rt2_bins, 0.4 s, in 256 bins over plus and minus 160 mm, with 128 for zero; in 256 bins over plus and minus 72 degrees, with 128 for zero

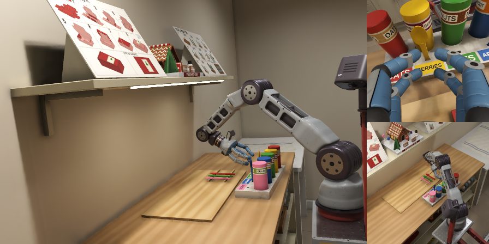R 687 -258 93, -85 11 -51, 21 97 -15, 20, tips 18 -18 147, 18 18 146, -18 17 147, -18 -18 147. Base. Camera 376 1289 467, 37 -92 -11, -93 -37 -9

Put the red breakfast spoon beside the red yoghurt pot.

0 147 131 128 92 122 92 216 128 128 128 128 127 128 128 128 128 128 128 128 128 128 128
